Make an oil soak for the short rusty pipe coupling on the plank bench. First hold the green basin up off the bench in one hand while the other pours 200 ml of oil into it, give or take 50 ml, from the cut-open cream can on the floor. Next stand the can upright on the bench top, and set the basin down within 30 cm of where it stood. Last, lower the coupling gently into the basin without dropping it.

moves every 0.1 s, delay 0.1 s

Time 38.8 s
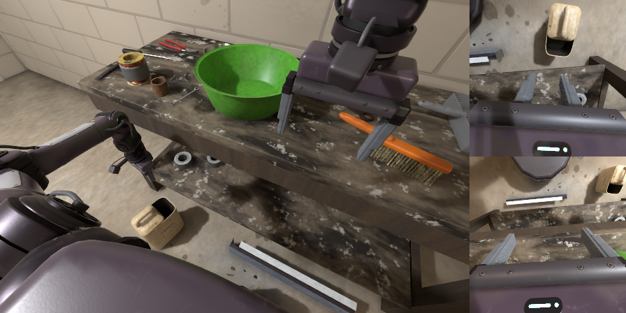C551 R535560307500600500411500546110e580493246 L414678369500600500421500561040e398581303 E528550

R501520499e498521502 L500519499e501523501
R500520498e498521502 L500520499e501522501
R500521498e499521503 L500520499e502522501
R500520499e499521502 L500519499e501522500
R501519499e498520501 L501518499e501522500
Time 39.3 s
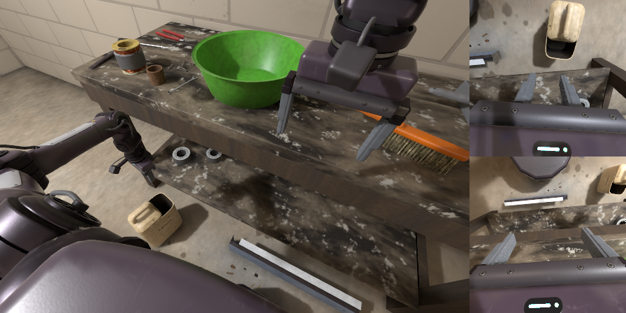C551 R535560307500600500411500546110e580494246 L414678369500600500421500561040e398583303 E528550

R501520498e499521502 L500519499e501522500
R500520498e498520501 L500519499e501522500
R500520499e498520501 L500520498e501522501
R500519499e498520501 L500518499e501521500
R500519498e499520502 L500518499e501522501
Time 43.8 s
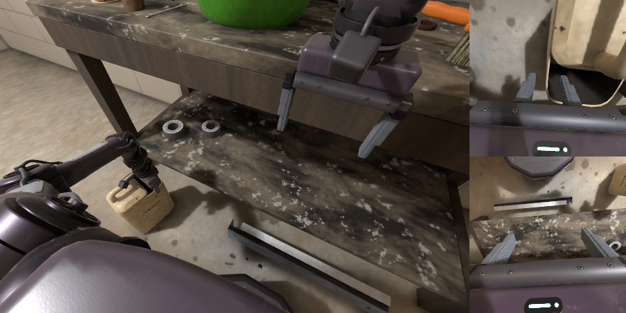C551 R535558307500600500411500546110e579492246 L414702367500600500421500562040e406594304 E528550

L500529500
L500523500
L501517499
L500512499
L500509500
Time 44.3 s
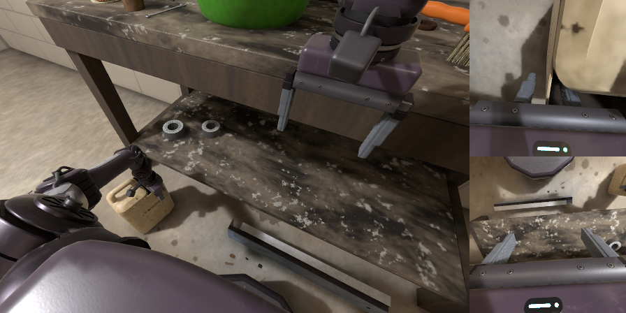C551 R535558307500600500411500546110e579492246 L414715367500600500421500562040e415600307 E528550

L501506499
L500503499
L500501499
hold
hold
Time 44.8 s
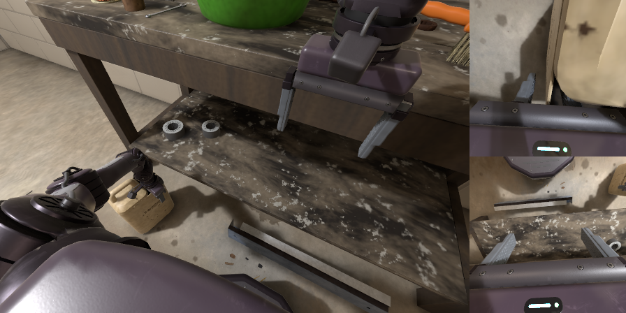C551 R535558307500600500411500546110e579492246 L414717367500600500421500562040e417602308 E528550

L500499500500500500460
hold
L500498499
hold
hold
hold
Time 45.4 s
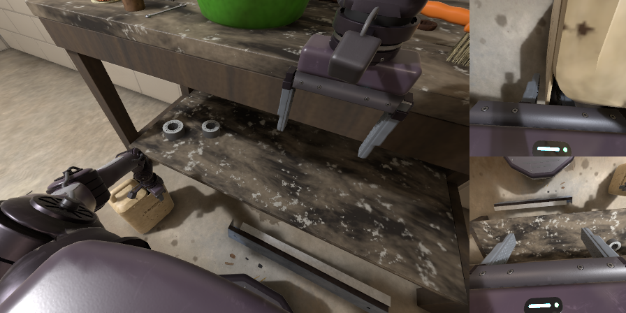C551 R535558307500600500411500546110e579492246 L414717367500600500421500562011e417602308 E528550

hold
hold
hold
hold
hold
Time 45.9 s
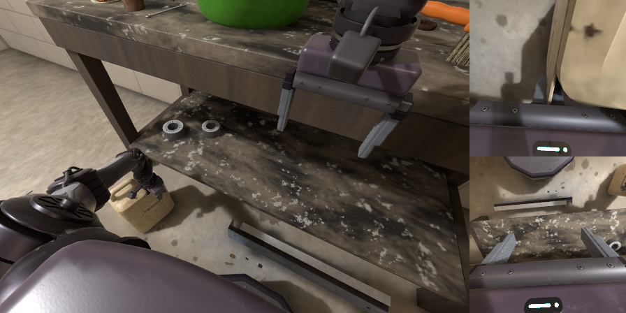C551 R535558307500600500411500546110e579492246 L414717367500600500421500561003e417602308 E528550

hold
R501498499 L500497500
R501495499e499496501 L500494500e502496501
R500491498e499491501 L500489500e502491502
R500487498e499488502 L500484500e502487501
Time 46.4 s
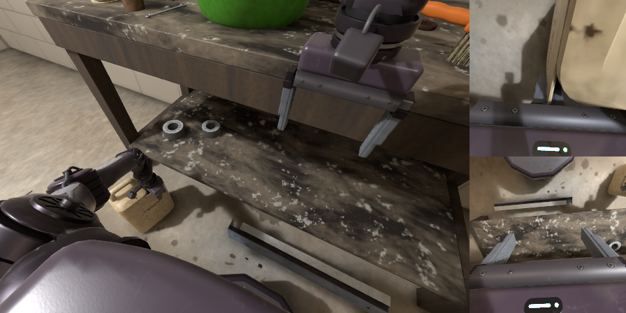C551 R535558307500600500411500546110e579492245 L414717367502600500421502562003e418601308 E528550

R501484498e499485502 L499481500e501484501
R501482499e499482502 L499477499e499481500
R501479499e498480502 L500473500e498479499
R500476498e497479501 L499472499500500503500e497478499
R500475498e496478500 L500472499e497478499
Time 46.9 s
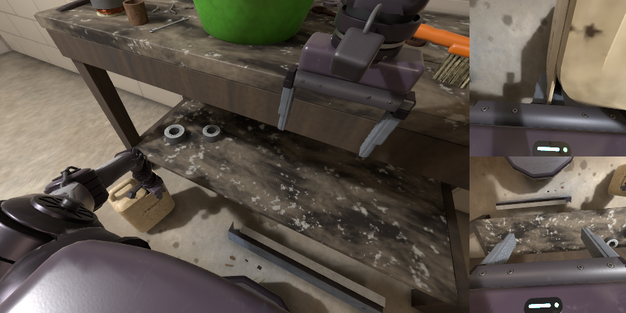C551 R535558307500600500411500546110e579491245 L414716367501600500421501562003e416600307 E528550

R501476499e496479501 L499474499e499478500
R501479499e498480502 L499477500e501480501
R500481499e499481502 L500478500e502481501
R500481498e499481502 L500477500e501480501
R501480498e498481502 L499476499500500503500e501480501
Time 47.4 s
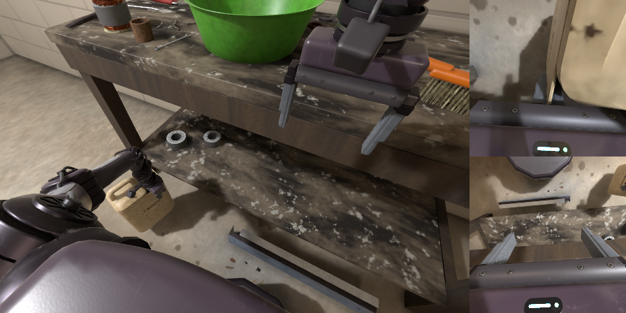C551 R535557307500600500411500546110e578492245 L414715367501600500421501562003e415600307 E528550

R501480498e499481502 L499477499e502481501
R500480498e498480502 L500477500e502480501
R500479499e498480502 L500476499e501480501
R501479499e498480503 L499477499e502479502
R501479498e498480502 L499477499e502479502
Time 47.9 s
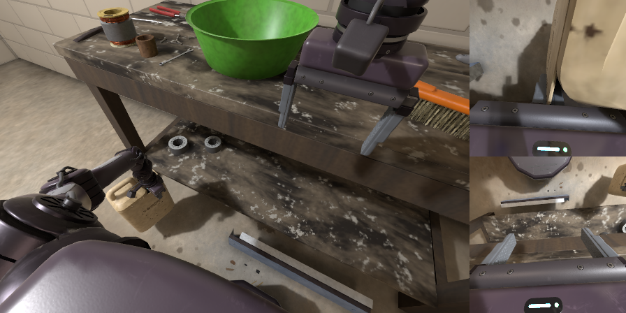C551 R535557307500600500411500546110e578492245 L414715367500600500421500562003e415600307 E528550

R501480498e498480502 L500476500e502480501
R501480498e499481502 L500477500e502481501
R500481498e499481502 L499478499e502481501
R500479498e497480502 L499476499e501480501
R501479498e498480502 L500476500e501480501
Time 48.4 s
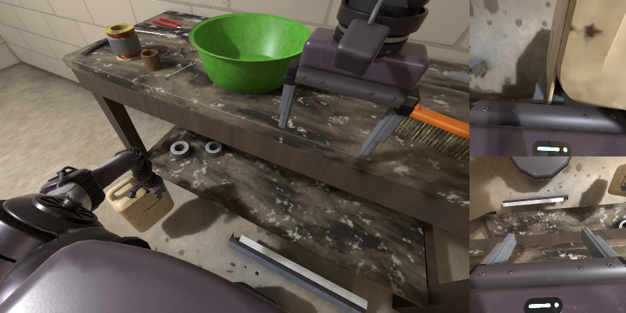C551 R535557307500600500411500546110e578492244 L414715367500600500421500562003e415600306 E528550

R501480498e498481502 L500477499e502480501
R501479498e498480502 L500477499e501480501
R501479499e498480502 L499477499e502480502
R500481498e498481503 L499478499e503481502
R500480498e498481503 L500477499e501481501
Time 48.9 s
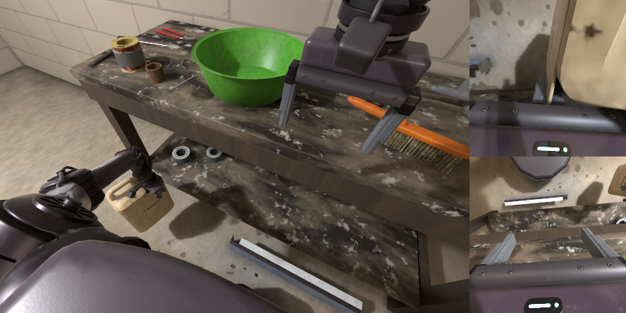C551 R535557307500600500411500546110e579492245 L414715367500600500421500562003e415601306 E528550

R501480498e498481502 L500477500e502480501
R501480498e498481502 L499476499e502480502
R501480498e498480502 L500476499e502480501
R500480498e498480503 L500477499e503480502
R500479498e498480503 L500477499e502480502
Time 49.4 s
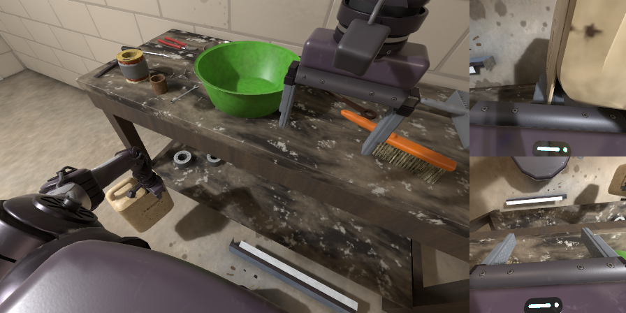C551 R535557307500600500411500546110e579492244 L414715367500600500421500562003e415601306 E528550

R501478498e497480502 L499476499e501480501
R501479498e497480502 L499476499e501480501
R501480498e498481502 L500477499e502480502
R501481498e498481503 L500477499e502481502
R501480498e498481502 L500477500e502481501
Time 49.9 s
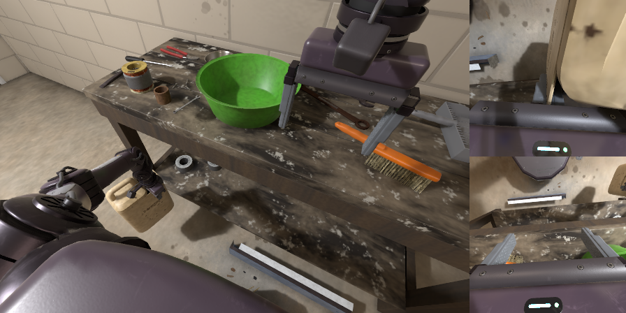C551 R535557307500600500411500546110e579491244 L414715367500600500421500562003e415599306 E528550

R500480498e498481502 L500477499e502481501
R500482498e499481503 L500479499e504481503
R501485498e501482504 L499482498e507482504
R501488498e501486504 L500485499e507486504
R501492498e499491503 L500489499e506492503
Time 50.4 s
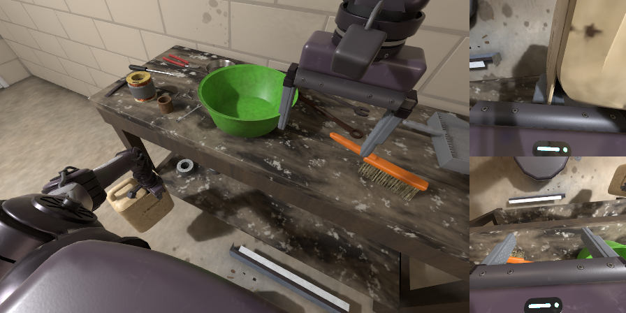C551 R535558307500600500411500546110e580492245 L414717367500600500421500562003e417601307 E528550

R501495498 L500493499
hold
hold
hold
R501499497
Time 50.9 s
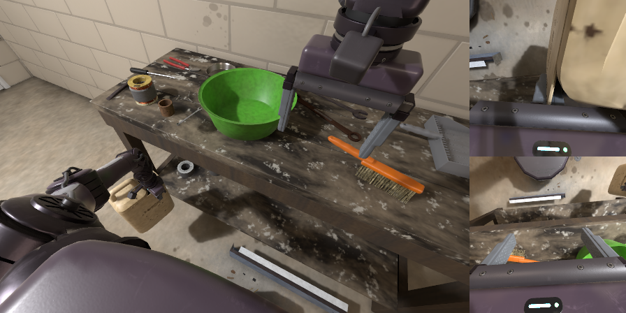C551 R535558307500600500411500546110e579492245 L414717367500600500421500562003e417601307 E528550

hold
E499495
E496480
E493465
E493464
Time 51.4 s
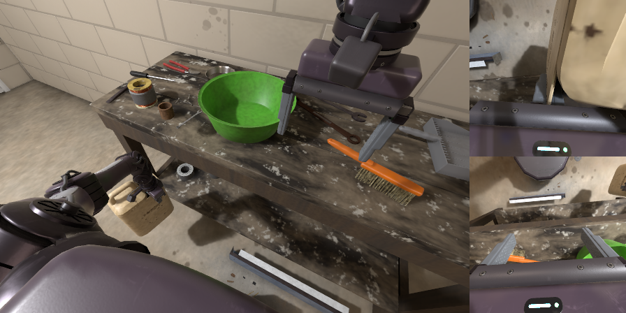C547 R534559307500600500411500545110e579493245 L412718365501600500420500560003e416603305 E527546

hold
hold
hold
hold
hold
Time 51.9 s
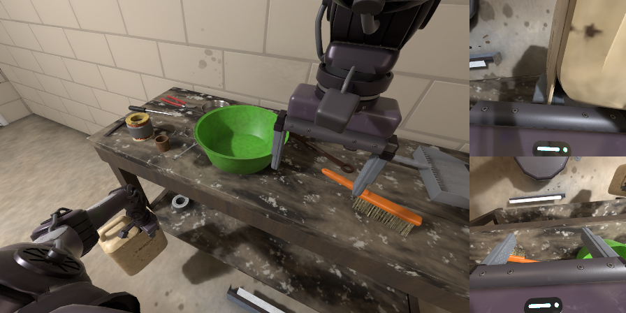C542 R533561307500600500410500543110e579495246 L410720362501600500419500559003e415604303 E526541

hold
hold
L500489499
L499480499500501502500
L494468499500504503500
